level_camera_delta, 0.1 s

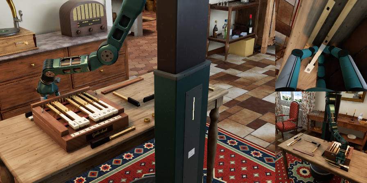R -442 658 1319, -1 100 0, 66 1 -75, 17, tips 0 -18 153, 13 8 152, -15 8 152. Base. Camera 680, -1 40 92, 100 3 0

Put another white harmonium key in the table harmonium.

R500484500500500500485t500504498i498499499m502499499 B500500500
